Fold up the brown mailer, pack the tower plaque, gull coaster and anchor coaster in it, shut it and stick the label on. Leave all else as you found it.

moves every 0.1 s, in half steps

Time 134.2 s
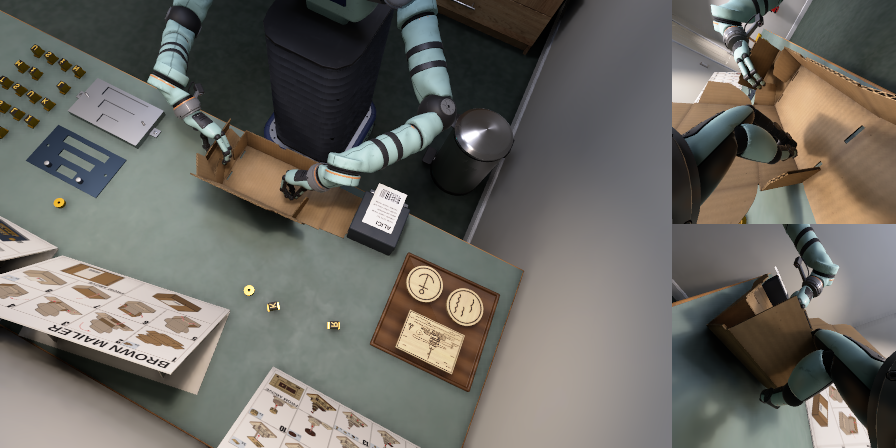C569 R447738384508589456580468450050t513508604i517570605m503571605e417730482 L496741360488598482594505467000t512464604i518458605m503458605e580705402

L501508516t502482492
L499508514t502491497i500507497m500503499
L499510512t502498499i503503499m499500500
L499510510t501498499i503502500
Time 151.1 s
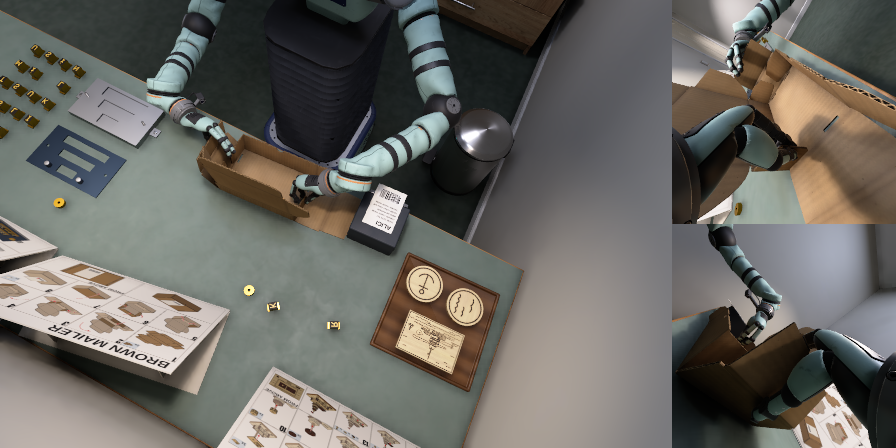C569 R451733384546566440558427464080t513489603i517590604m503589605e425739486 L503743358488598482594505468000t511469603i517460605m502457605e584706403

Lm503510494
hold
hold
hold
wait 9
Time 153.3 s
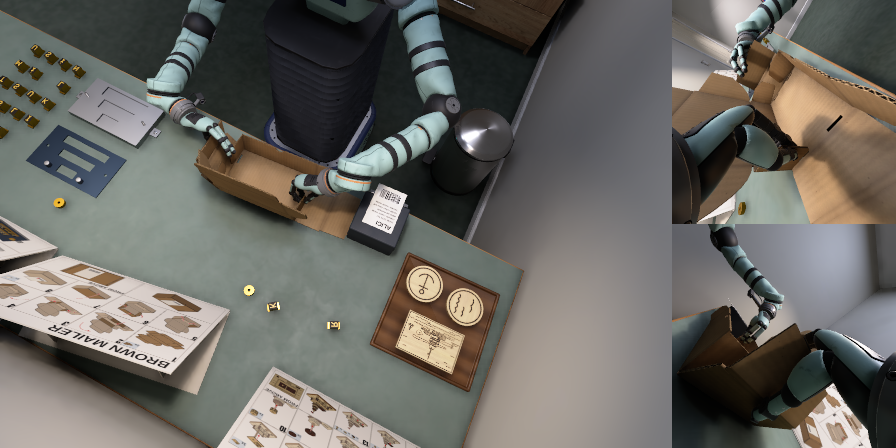C569 R451733384546566440558427464080t513489603i517590604m503589605e425739486 L502741357488598482594505468000t512469604i517461605m505457605e583705403

hold
hold
Rt501500500
hold
hold
hold
hold
Rt499500500
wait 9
Lt508470484m500508495
hold
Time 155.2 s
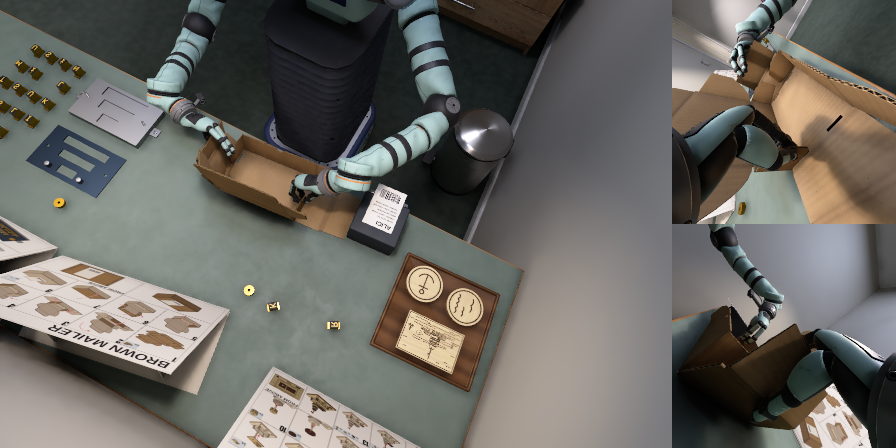C569 R451733384546566440558427464080t512489603i517590604m503589605e425739486 L502741357488598482594505468000t512469604i517461605m503457605e583705403

hold
hold
Lm502509495
hold
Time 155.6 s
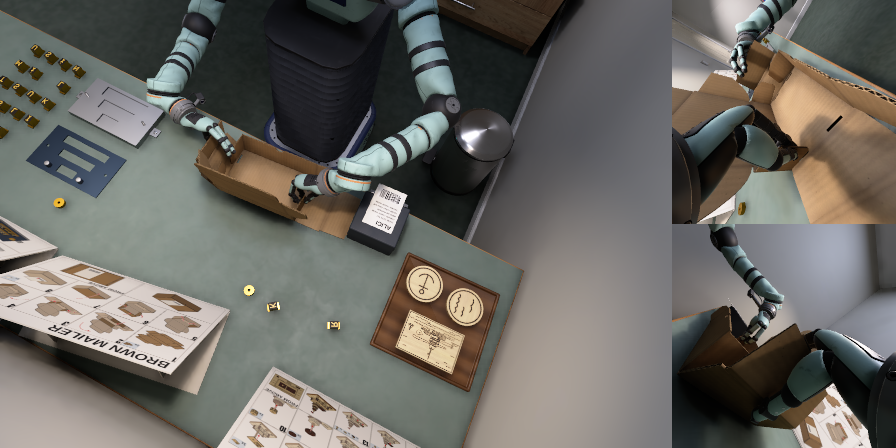C569 R451733384546566440558427464080t512489603i517590604m503589605e425739486 L502741357488598482594505467000t512469604i517461605m503457605e583705403

hold
hold
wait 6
L500502504t505479491i499516491m500505497
L500506504t501495498i500504498m500501499
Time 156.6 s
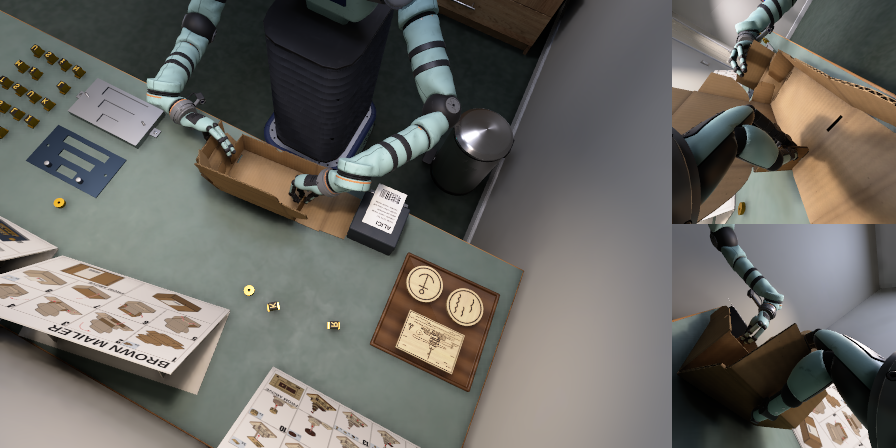C569 R451733384546566440558427464080t512489603i517590604m503589605e425739486 L502742357488598482594505468000t512469604i517460605m503457605e583705403

L500504504t500501500i500499500m500499500
L500500504t500501500i500499500m500499500
L500500506t500502500i500498500m500498500
R500496502 L502500508500500498500i500498500m500497500
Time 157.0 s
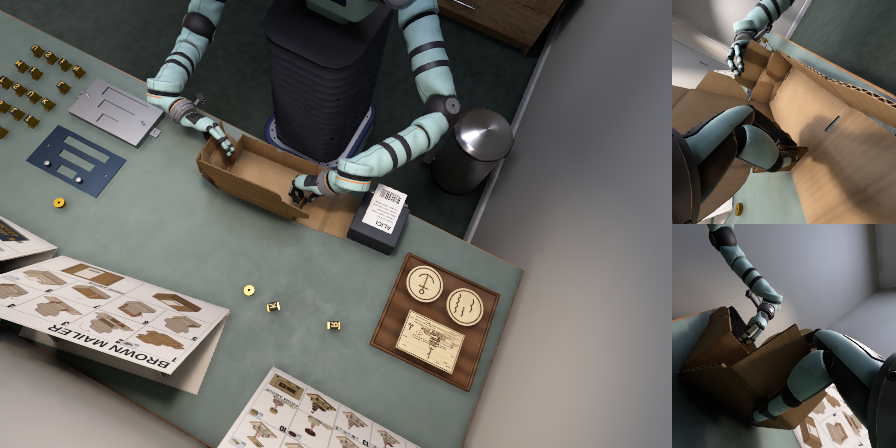C569 R451733384546566440558427464080t512489603i517590604m503589605e425739486 L502743358488598482594505468002t512471604i517458605m503456605e583706403

L505498518506496496500t501506500i500490500m500491500
L508496530512492493500t501511500i500484500m500487500
L506496538516492491500t501516500i500481500m500486500
L500498538516490491500t500518500i500479500m500484500
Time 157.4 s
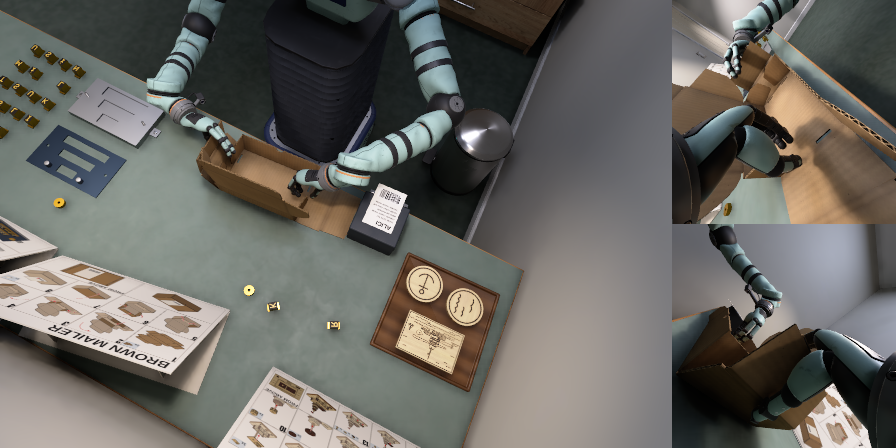C569 R451733384546566440558427464080t512489603i517590604m503589605e425739486 L504743362493599488596503471019t513478604i517447605m503446605e586705403

L478502535514490493500t500514500i500484500m500484500
L454506530512492493500t500507500
L445510525510492495500
Rt501501500 L449512523508492498500
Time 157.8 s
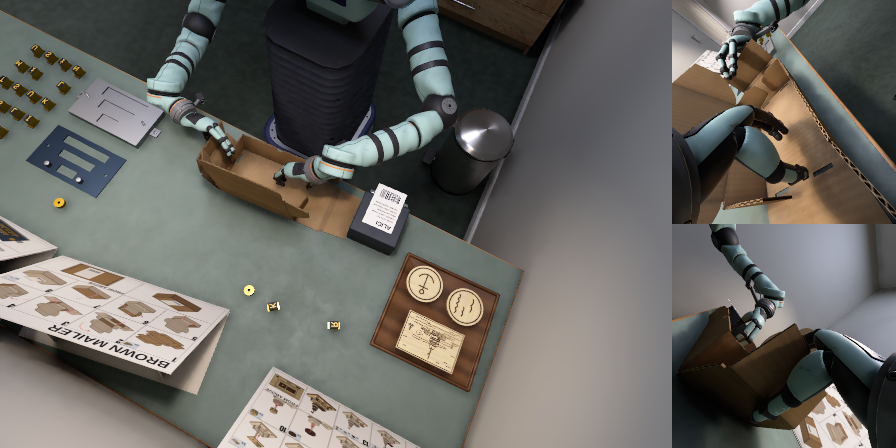C569 R451733384546566440558427464080t512489603i517590604m503589605e425739486 L496746370499600498598501479052t513493604i517429605m503428605e580705402

L467516516
L486518509500498500500
L496510504
Rt500499500 L500500502
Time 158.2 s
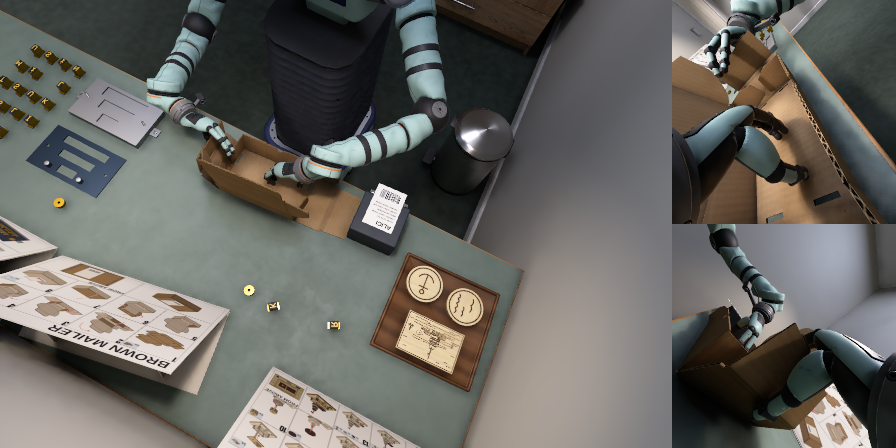C569 R451733384546566440558427464080t513490603i517590604m503589605e425739486 L491749372500600500598500482053t513493604i517429605m503428605e577707402

hold
hold
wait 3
L500500502
L500506502
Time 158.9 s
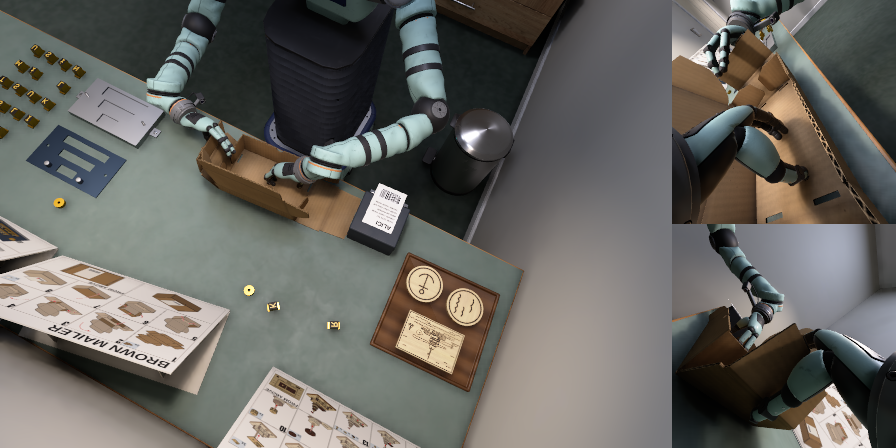C569 R451733384546566440558427464080t513489603i517590604m503589605e425739486 L491750372500600500598500482053t513493604i517429605m503428605e577708402

L500508504
L502512504
L502518502
L502522502
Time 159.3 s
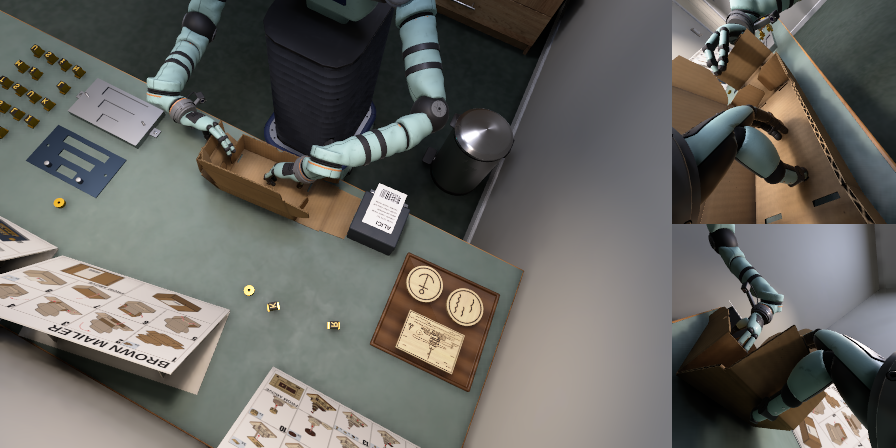C569 R451733384546566440558427464080t513489603i517590604m503589605e425739486 L491750372499600499598500482053t512494604i517429605m503428605e576708402

hold
Lt501499501i501499501m501499501
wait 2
Lm501499501
L502526502t501498501i500498500
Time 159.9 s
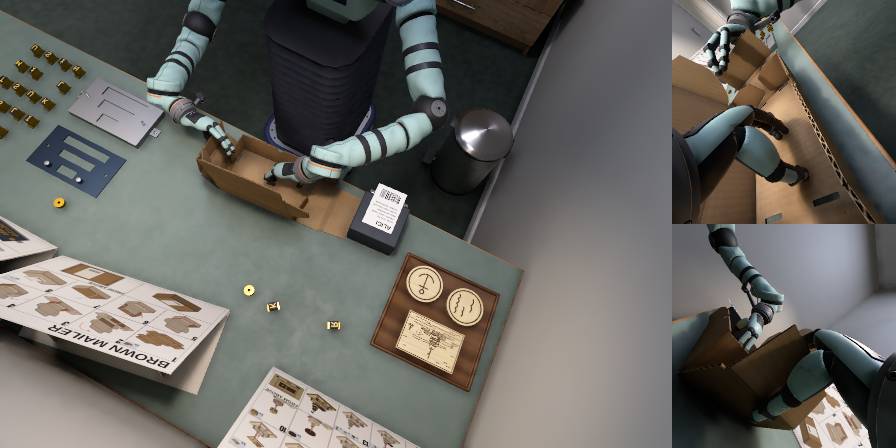C569 R451733384546566440558427464080t513489603i517590604m503589605e425739486 L491750372499600500598501482053t513494604i518429605m504429605e576708402

hold
hold
Li500497500m500498501
hold
Lt500498500
hold
hold
Li500496500m500497501
Lt500497500
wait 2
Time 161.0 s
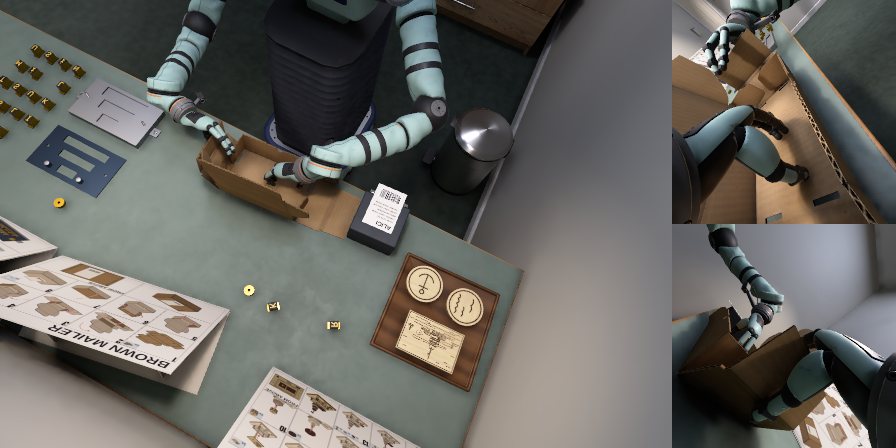C569 R451733384546566440558427464080t513489603i517590604m503589605e425738486 L491750372499600499598500482053t513494604i518428605m504428605e576708402

Rt500501500 Lm500497502
hold
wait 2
Lt500497501
Li499499500
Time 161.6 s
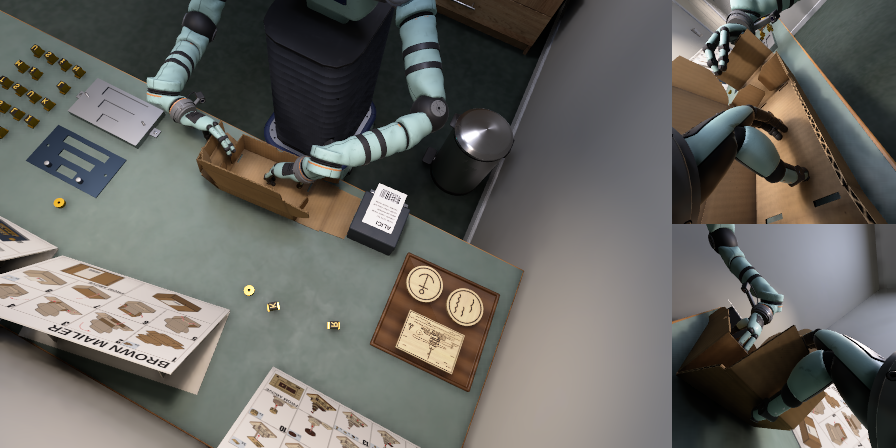C569 R451733384546566440558427464080t513490603i517590604m503589605e425738486 L491750372499600499598501482055t513494604i518425605m504429605e576708402

Lt500496501i500502500
Lm500496502
Lt500494500i500503500m500500501
Lt500488499i500507500m500503500
Lt501481498i500511500m500506499
hold
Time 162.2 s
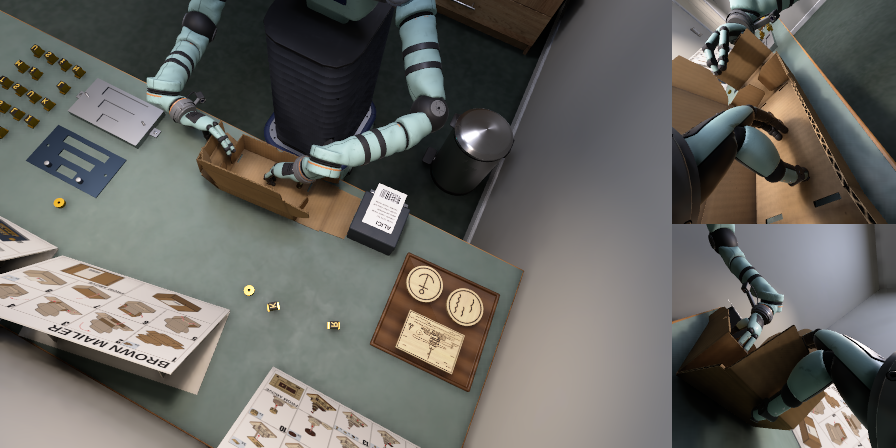C569 R451733384546566440558427464080t513490603i517590604m503589605e425738486 L491750372500600499598500482052t513494604i518427605m503431605e576708402

Lt501484499i500508500m500504500
Lt500489500i500507500m500499501
Lt500492500i500506500m500497501
Lt500494500i500505500m500497500
Lt500495500i500504500m500496500
Lt500497500i500503500
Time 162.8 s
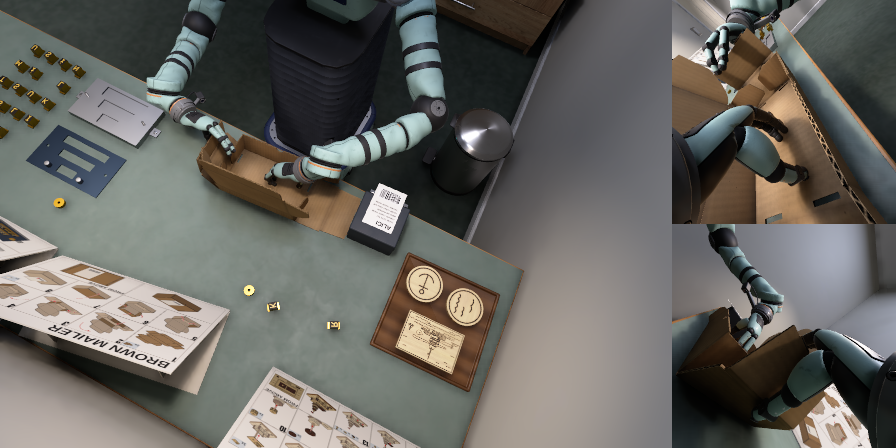C569 R451733384546566440558427464080t513490603i517590604m503589605e425738486 L491750372500600500598500482052t513494604i518427605m504432605e576708402

R491500482506496498500 Lt500497500i500502500
R480502465514492493500 Lt500498500m500497500
R478500461516492491500
R482498463512496491500 Lm500498501
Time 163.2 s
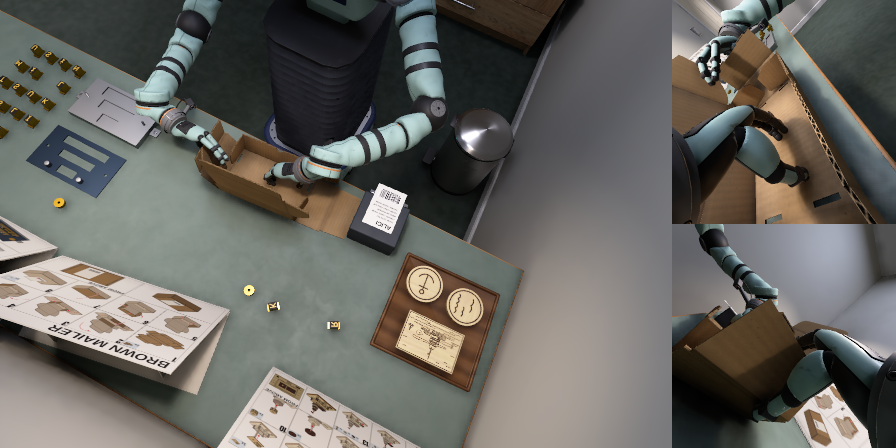C569 R447733378553568449556427461080t513490603i517590604m503589605e423731478 L491750372500600500598500482053t513494604i518428605m504430604e576708402

R486500469508502494500
R489500473508504496500 Li500501501
R489498473506504498500 Lt500498501
R491498474506506498500
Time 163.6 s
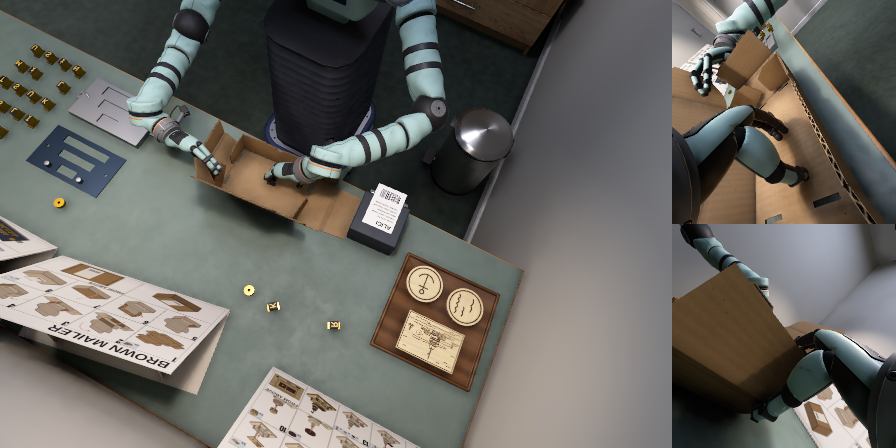C569 R445733372554568451552427456080t513490603i517590604m503589605e424725472 L491750372499600500598501482053t513494604i518428605m504430605e576708402

R495500484
hold
R500500498
hold
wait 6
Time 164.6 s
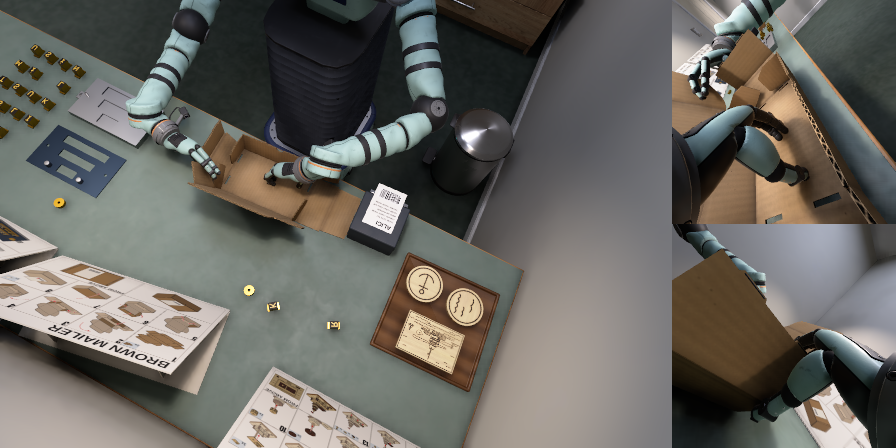C569 R444733370554569451551427454080t513490603i517590604m503589605e425723470 L491750372499600500598501482053t513494604i518428606m503430605e576708402

hold
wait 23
R510496499500502498500
R520494499498502496500
R522492499496500494500
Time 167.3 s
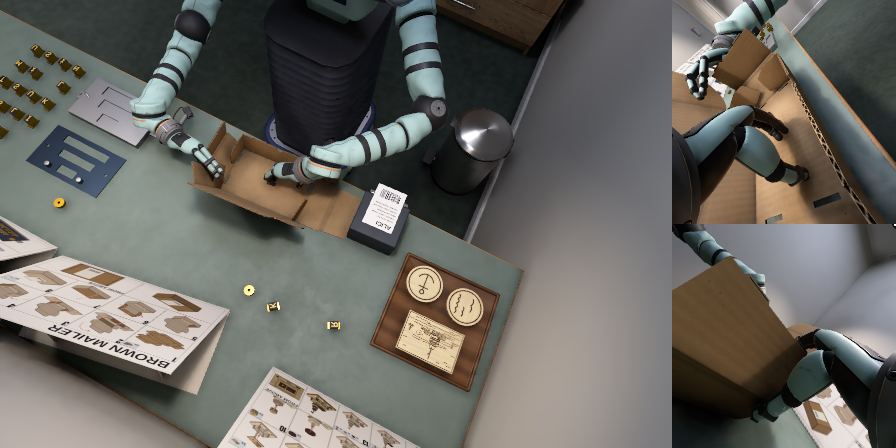C569 R447732370555567450549426455080t513490603i517590604m503589605e425725471 L491750372499600500598501482053t513494604i518428606m503430605e576708402

R520490497494496494500
R518490499492496496500
R520490503488498497500
R525492513482500501500
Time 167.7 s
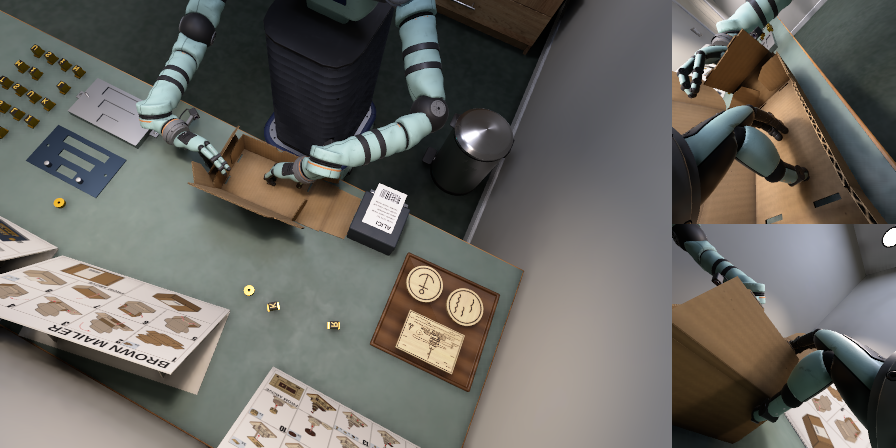C569 R452730371557561445548421462080t512489603i517590604m503589605e428727471 L491750372499600500598501482053t513494604i518428606m504430605e576708402

R527496523478504505500t501501500e508540534
R528496529476508505500t502502501e502544544
R523496527480508503500t502503501e502540542
R513498515488506501500t503505502e503524524
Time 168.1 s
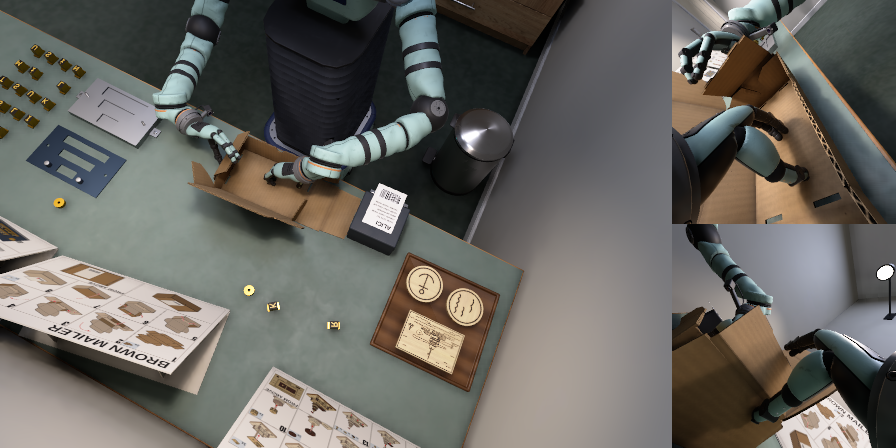C569 R456729377551554433550418472080t512490603i517590604m503589605e429736480 L491750372499600500598501482053t512494604i517428606m503430605e576708402

R504500504e502508508
Rt503505501
Rt503505501
hold
hold
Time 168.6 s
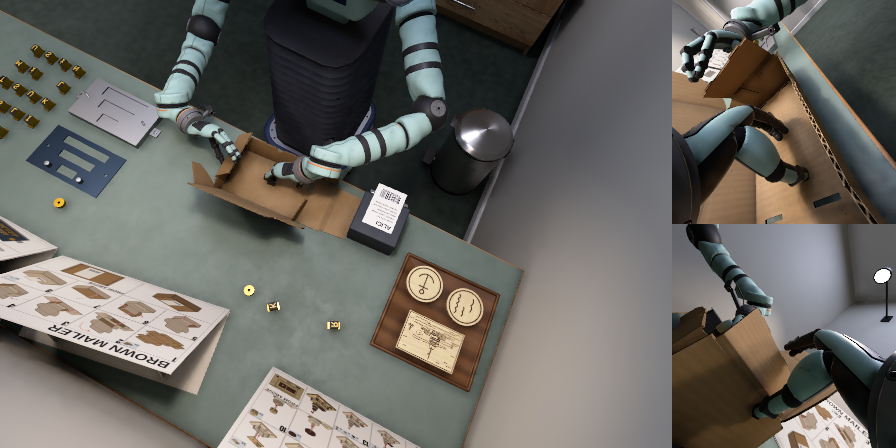C569 R456729377551553432549417473080t513493604i517590604m503589605e429737481 L491750372499600500598501482053t513494604i518428606m503430605e576708402

L504526502
Rt502501499
hold
Rt502501500
Rt504501500 Li500501500
Rt503502500
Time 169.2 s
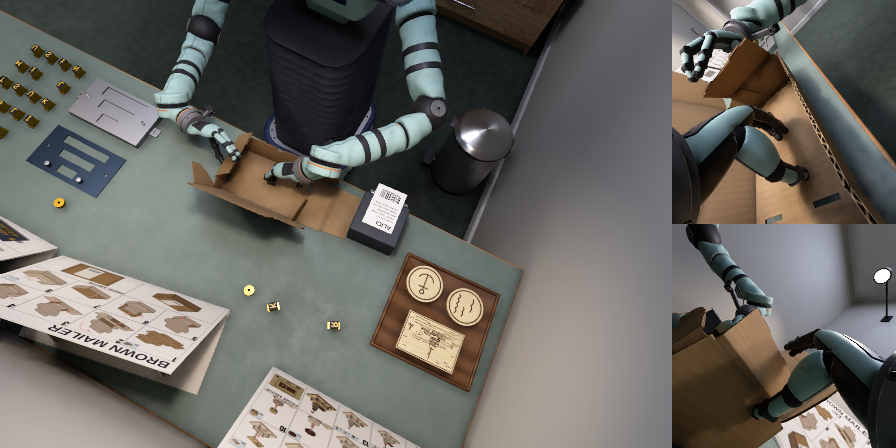C569 R457729377551553432549417473080t514492603i517590604m503589605e429737481 L491750372499600500598500482053t512494604i517428605m503430605e576708402

Lt500497500
hold
Rt501501501 Lt500498500
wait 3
Rt501502500
L504528502
hold
hold
R502500498
hold
hold
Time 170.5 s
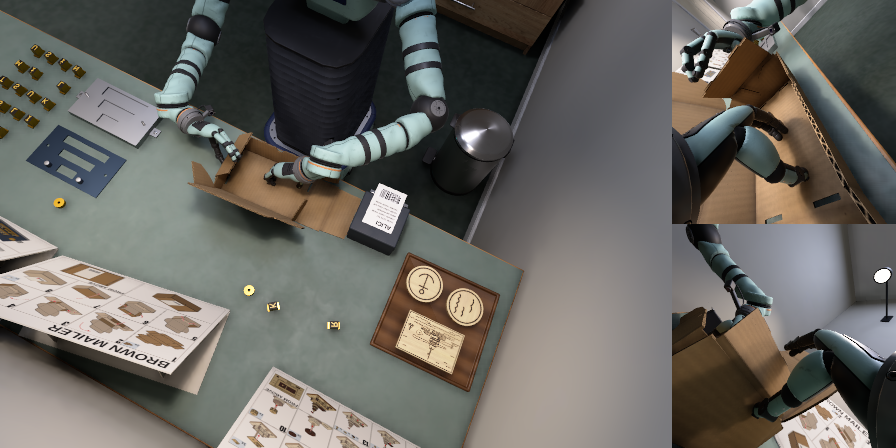C569 R457729377551553432549417473080t513493603i517590604m503589605e429737481 L491750372499600500598501482053t512494604i517428605m503430605e576708402

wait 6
Rt501501500
hold
hold
R500500498498498498500t500508503i500496501m500496500
R498502496498498496500t499507502i500491501m500490500e496494496
R498502496i500488501m500488500e490494499
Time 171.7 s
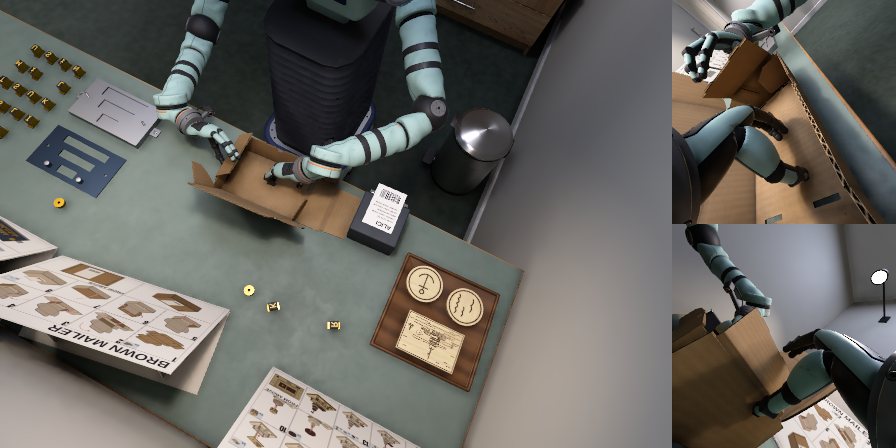C569 R456729377553552432548417474075t513495604i517583605m503583605e428736481 L491750372499600499598501482053t512494604i517428605m503430605e576708402

R500504498t499503501i500487500m500488500e492496498
R500506498t500506501i500499500m500500501
R498506498t500510502i500500501m500502501
R498506498t500512501i500499501m500501500
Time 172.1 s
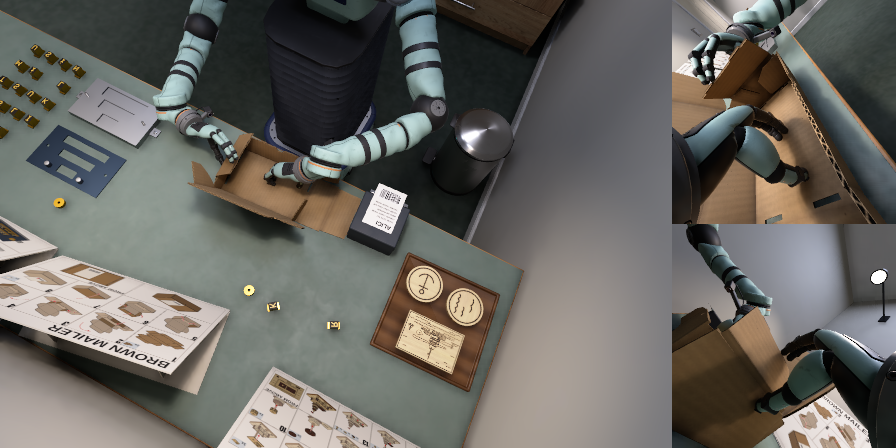C569 R455730377553552432548416474067t513499605i517578606m503579606e427736482 L491750372499600499598501482053t512494604i517428605m503430605e576708402

R500506498502498504500m500497499
R502506498504498508500t500508500
R504504496507500512500m500499500
R504506496509500518500i500497500e492492494
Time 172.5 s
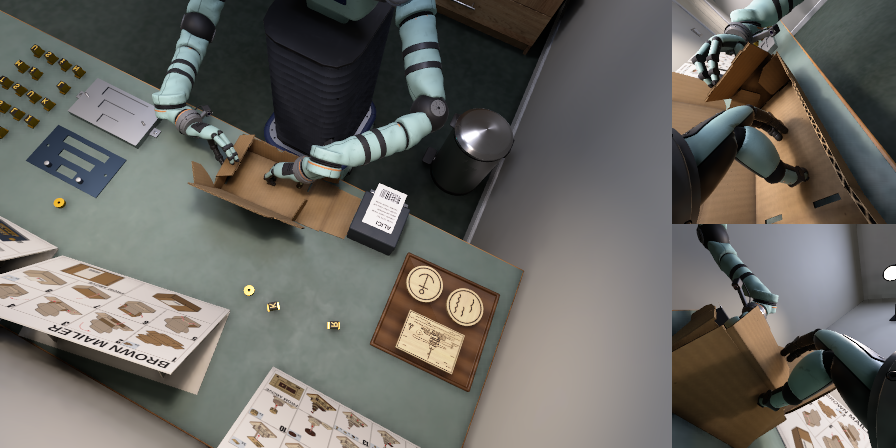C569 R455732377549558435555421471060t512504605i517577606m504576605e425735481 L491750372499600500598501482053t512494604i517428605m503430605e576708402

R504508496511500521500i500496500m500499500
R508508496515500525500i500495500
R508508494518500529500t501504500m500498500
R508508494516500529500t501505500i500497500m500498500
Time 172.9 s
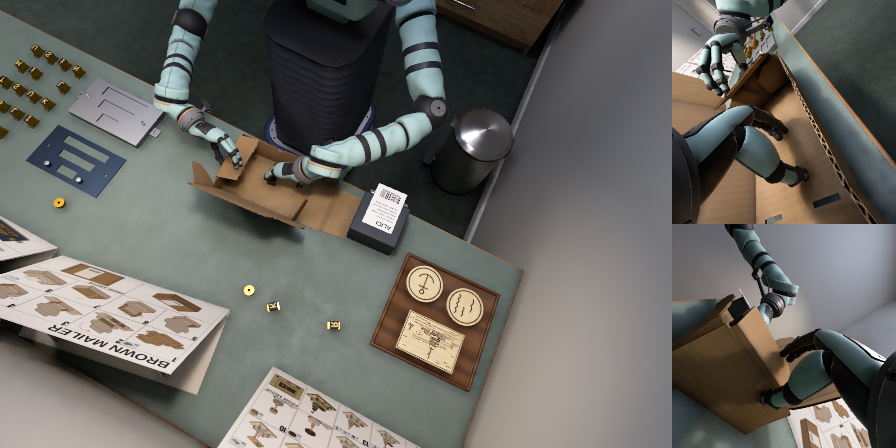C569 R456734377535574442569438463054t512507605i517574606m504575605e421731479 L491750372499600500598501482053t512494604i517428605m503430605e576708402

R508508494515500527500i500497500m500498500
R508506494513500525500t501505500i500496500m500497500
R506506496511500519500
R504504496507500512500t501505500i500496500m500497500
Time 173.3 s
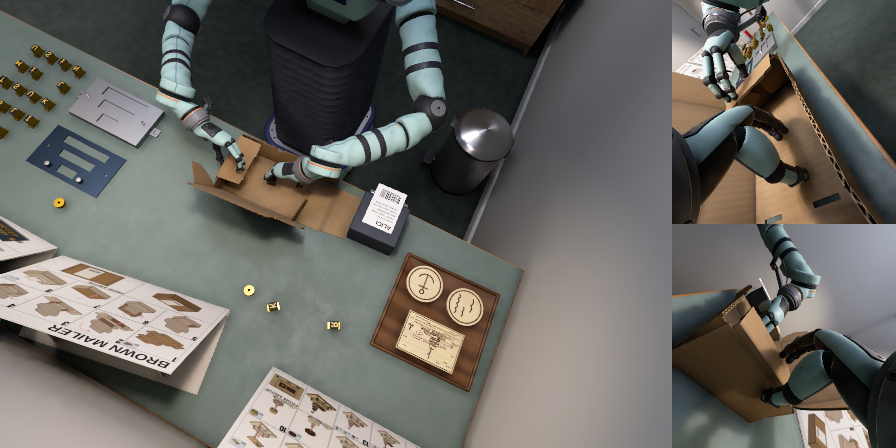C569 R457736376522584449578454458050t512509605i517572606m504572605e418725476 L491750372499600500598501482053t512494604i517428605m503430605e576708402

Rt501505500
Rt501506500m500498500
Ri500496500m500498500
Ri500496499 L500498498t501494500i500502500m500503500
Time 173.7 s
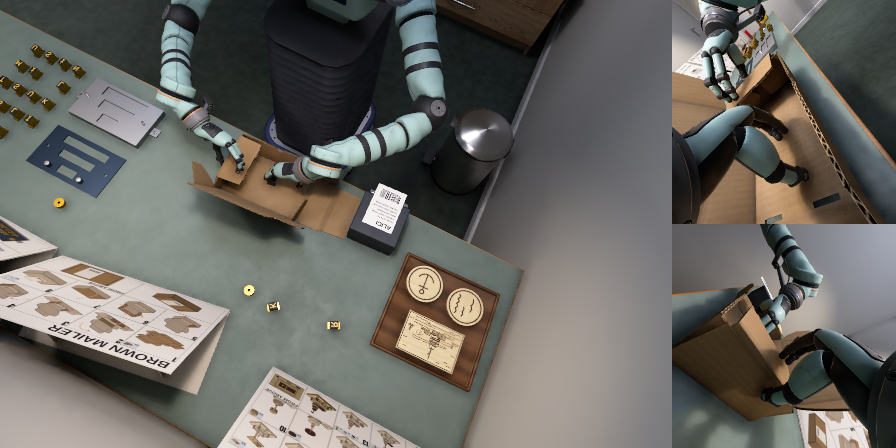C569 R457736376521584450579455457047t512510605i517570606m504570605e417724476 L491750372500600500598500482053t512494604i517428605m503430605e576708402

Rt501506499 L502488500t501482499i500510500m500507500
L504472502t502470494i500519497m500512498
Rt501504500i500499500 L510444499496502502500t503463488i500525494m500515496
R504498506t501502500i501500500m500501500 L516428493494504502500t500506501i500499500m500500501
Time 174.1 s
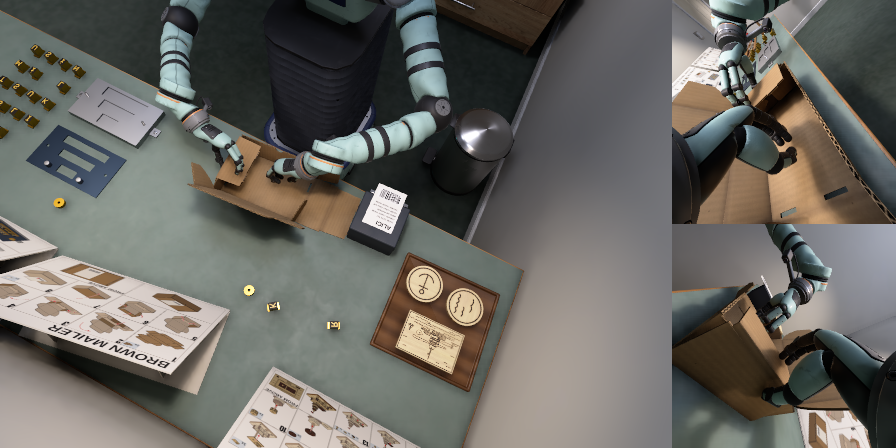C569 R457736376520584450579456457046t512510604i517569605m504569605e417724476 L492742371499600498598501481004t514462598i517449602m503443603e578705401

Rt501501500i500501500 L512452493m500495502
Rt501500500
Ri500501500 L500500500500500500500t499511502
Ri500501500
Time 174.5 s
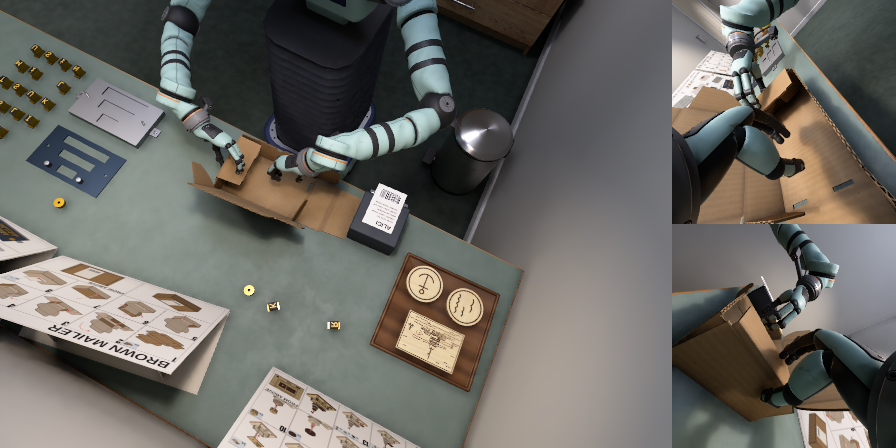C569 R457736376521584450579455458048t512509604i517570605m504570605e417724476 L493738370499600497598501480036t513484604i517436605m503436605e579701400

hold
R500496502t501500500m500501500 L504492498498502500500
L517474479492504504500
Ri500501500 L528462462488506507500
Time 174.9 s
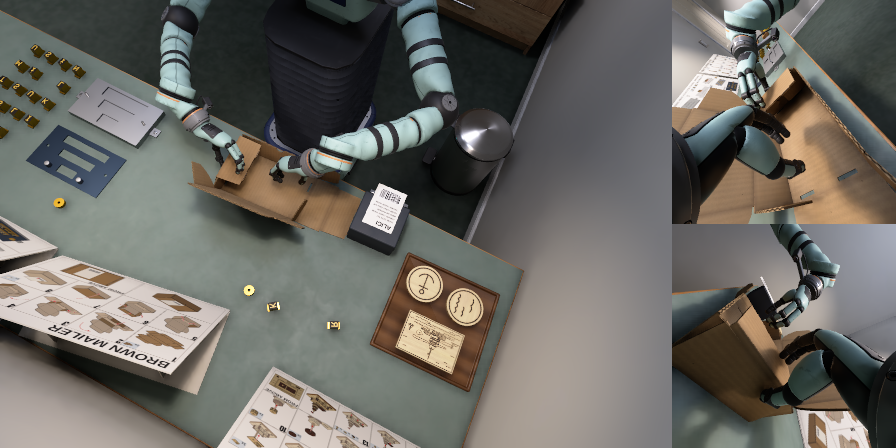C569 R457736376521584450579455458050t513508604i517570605m504571605e417724476 L495734366496600493598502478037t513485605i517436605m503436605e580700400

L532458456486508507500
L532462456486508509500
L532482456486508509500
L528500462486506505500
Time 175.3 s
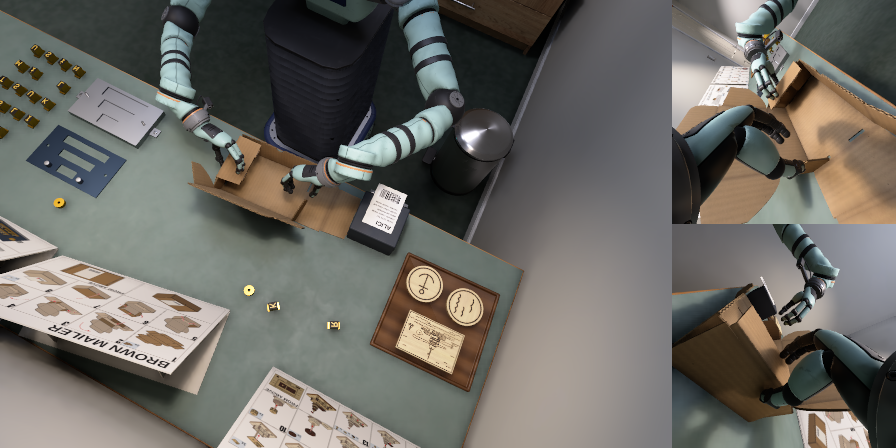C569 R457736376521584450579455458050t513508604i517571605m504571605e417724476 L502729356490598484596505472037t513485605i517436605m503436605e582698400

L515502481492504502500
hold
hold
L500512500t500498500m500501500
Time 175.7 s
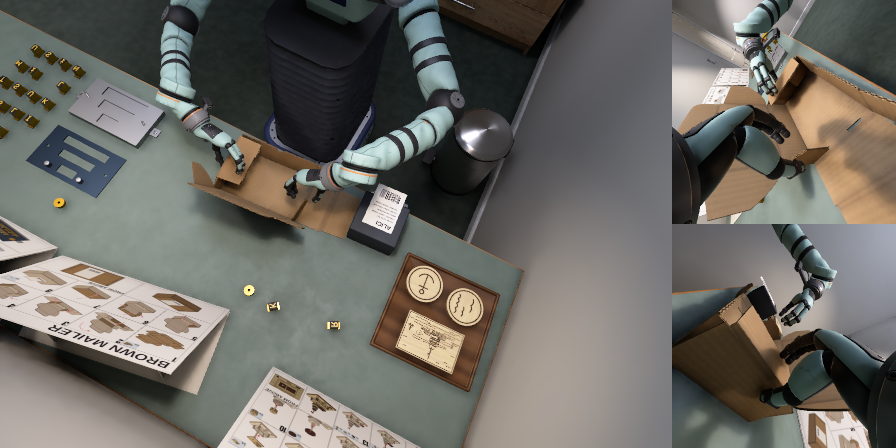C569 R457736376521584450579455458050t513508604i517571605m504571605e417724476 L503730354489598482595505470037t513485605i517436605m503436605e583699401

L502528500t500494500i500504500m500505500
L502534500
L500532502t500495500i500504500m500505500
L500526502t500495500i500504500m500505500
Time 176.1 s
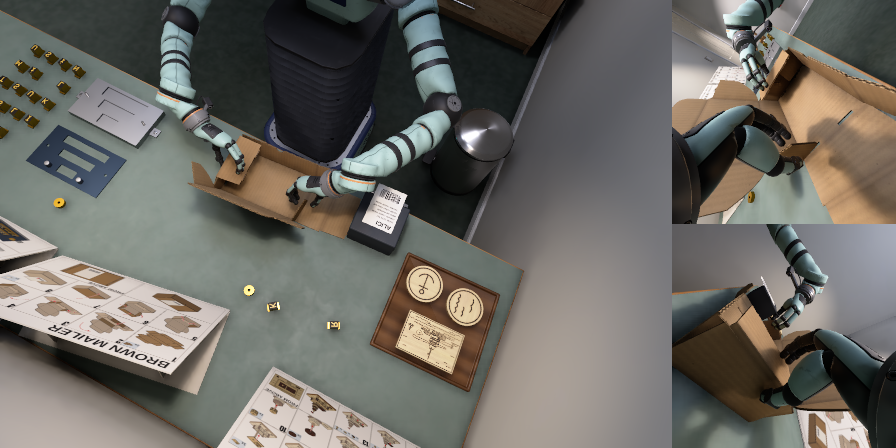C569 R457736376521584450579455458050t513508604i517571605m504571605e417724476 L504737354489598482595505470026t513480605i517440605m503441605e583703402

L500520504t500496500i500504500m500505500
L500512504t500496500i500504500m500505500
L500504502t500496500i500504500m500505500
L500500502t500496500i500504500m500505500
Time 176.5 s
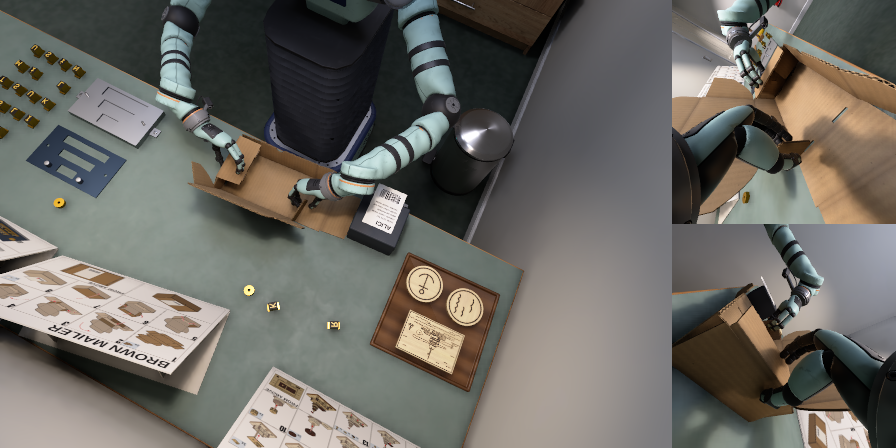C569 R457736376521584450579455458050t513508604i517571605m504571605e417724476 L504740354489598482595505470016t513475605i517445605m503447605e582705402

Lt500495500i500504500m500505500
Lt500495500i500504500m500505500
Lt500495500i500504500m500505500
Lt500495500i500504500m500505500
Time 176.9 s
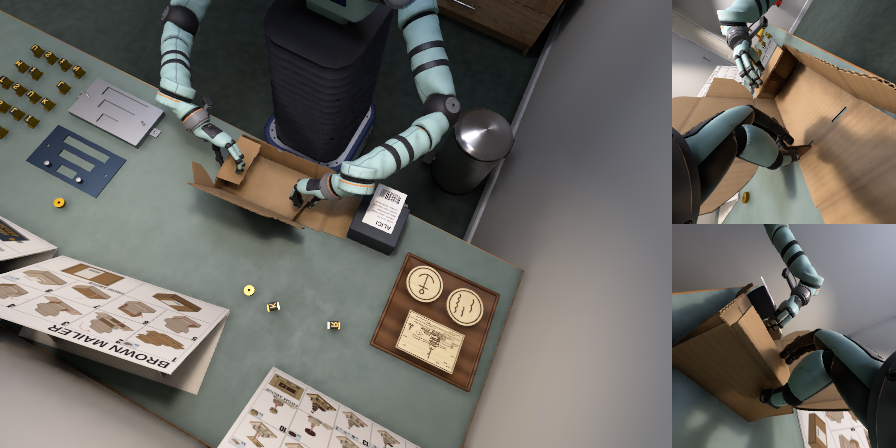C569 R457736376521584450579455458050t513508604i517571605m504571605e417724476 L504740354489598482595505470007t513470605i517450605m503452606e582705402

Lt500498500i500504500m500501500
L500500506t500500499i500504500
L501504512i500504500
L501506514i500505500
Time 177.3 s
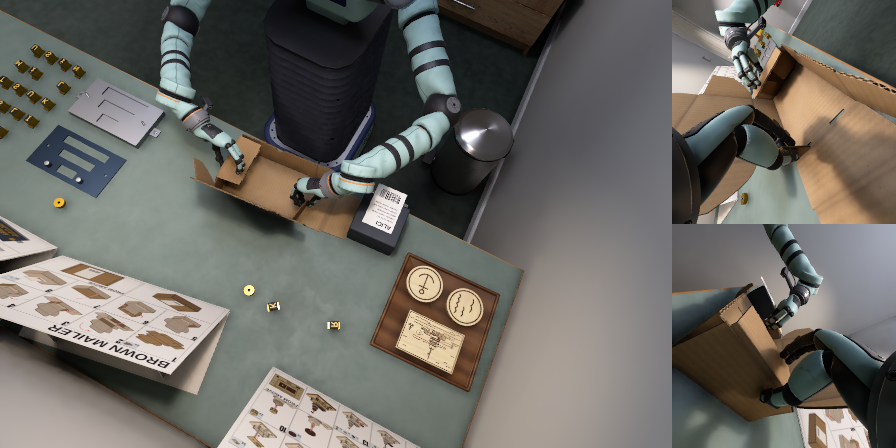C569 R457736376521584450579455458050t513508604i517571605m504571605e417724476 L504741355489598482595505470005t513470604i517454605m503452606e583705403

L501506512i500505500
L501508512t501489497i500506498m500505498
L501510512t502478491i499512493m501509496
L501510512t504470484i499517489m501512494
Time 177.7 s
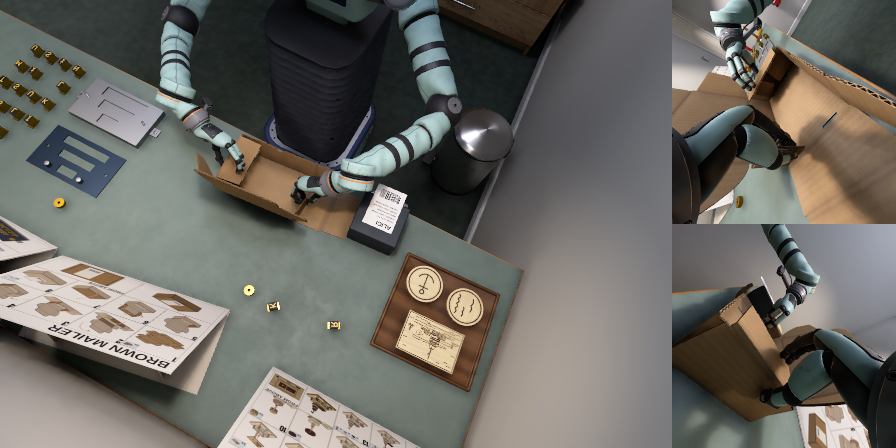C569 R457736376521584450579455458050t513508604i517571605m504571605e417724476 L504744357489598482595505470000t512467604i516458604m504454605e585706404

L501510510t504472485
L500506506
hold
Lt505473486
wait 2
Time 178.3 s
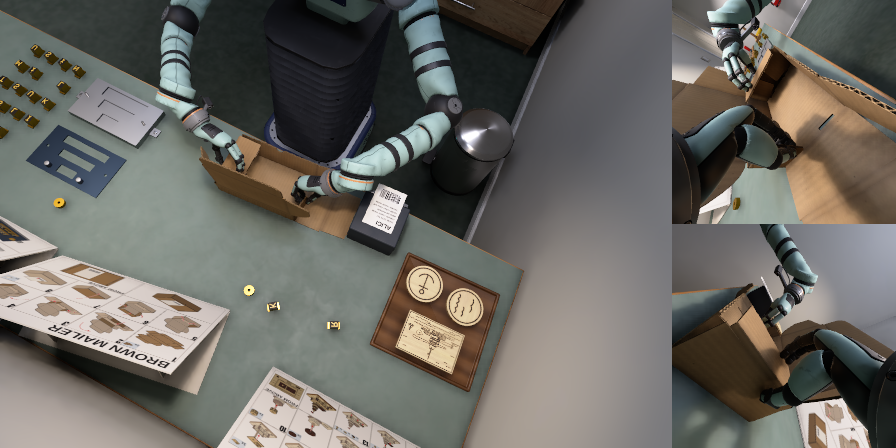C569 R457736376521584450579455458051t513508604i517571605m504571605e417724476 L504745358489598482595505470000t512466603i517458604m504454605e585707404

L500502502
L500504502
hold
L500504500
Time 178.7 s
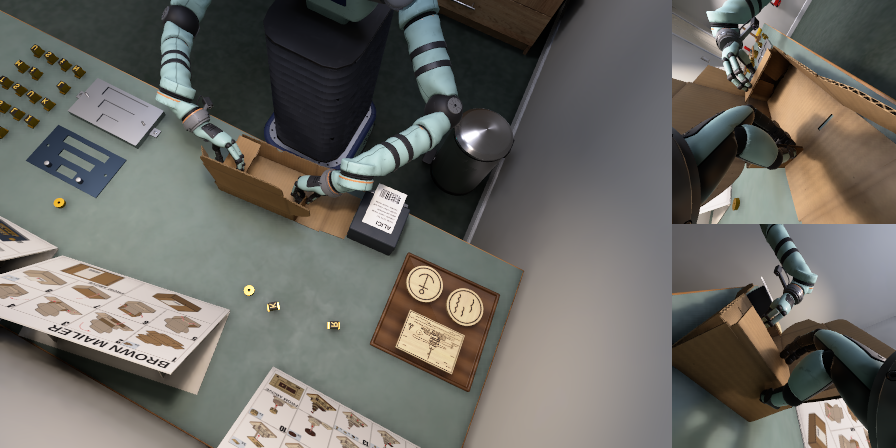C569 R457736376521584450579455458051t512508604i517571605m504571605e417724476 L504745358489598481595505470000t512466603i517458604m504454605e585708404

hold
L502504500
hold
hold
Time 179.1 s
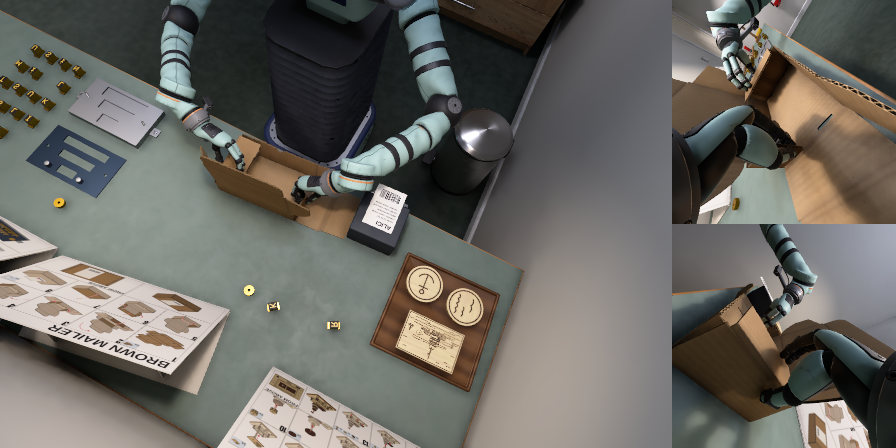C569 R457736376521584450579455458051t512508604i517571605m504571605e417724476 L504745358489598481595506470000t512466603i517458604m504454605e585708404

hold
R504502502504498508500 L500506502t506473486
R506508502509498518500
R506512500513498525500 L502506500
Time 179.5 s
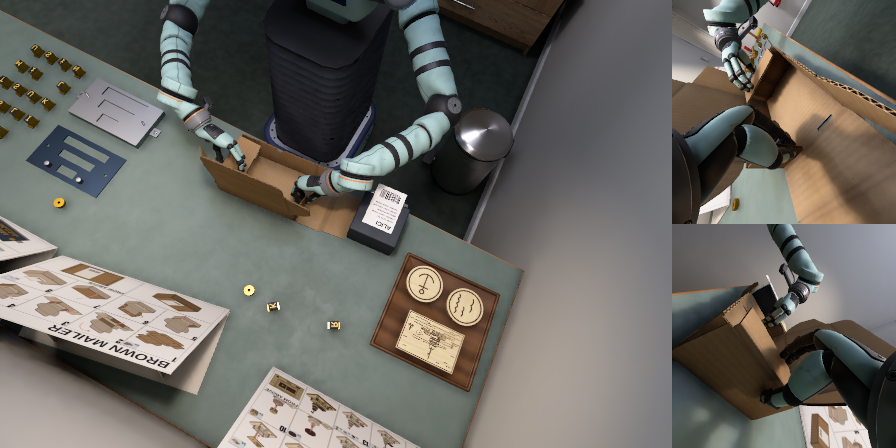C569 R457737376516587453582462457051t512508604i517571605m504571605e417722474 L504745358489598481595506470000t512466603i517457604m504455605e585708404

R508514498516500529500
R508514498516500529500
R506512498513500525500
R504506500509500516500
